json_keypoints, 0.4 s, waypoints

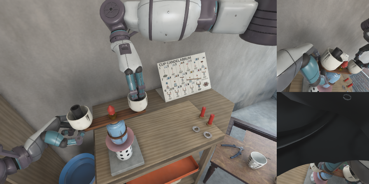R 690 -40 395, -4 -2 -100, -90 44 3, 25, tips 21 34 153, 34 78 155, 9 80 155. L 749 165 291, -25 -89 -37, -96 27 -1, 19, tips 24 -30 134, 25 -85 136, 9 -55 78. Camera 374 142 652, 69 -41 -59, -57 -81 -10
{"right": {"points": [695.1, -37.7, 514.6, 710.6, -49.8, 394.2, 670.3, -30.1, 395.4], "thumb": [21.2, 34.1, 153.4], "index": [33.9, 78.5, 155.2], "middle": [8.9, 80.4, 154.8]}, "left": {"points": [778.8, 272.7, 335.2, 729.7, 170.9, 290.6, 767.6, 160.1, 290.8], "thumb": [24.3, -30.2, 133.5], "index": [25.4, -84.5, 135.6], "middle": [8.7, -55.4, 78.3]}}

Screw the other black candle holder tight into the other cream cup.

{"right": {"points": [695.0, -37.7, 514.6, 698.1, -51.1, 394.7, 682.5, -29.2, 394.8], "thumb": [22.0, 44.0, 151.3], "index": [33.1, 74.5, 154.1], "middle": [8.8, 75.1, 152.7]}, "left": {"points": [778.5, 272.3, 335.1, 736.6, 168.2, 290.6, 761.1, 161.4, 290.8], "thumb": [24.7, -39.3, 130.5], "index": [27.6, -72.9, 131.1], "middle": [8.7, -55.5, 78.2]}}
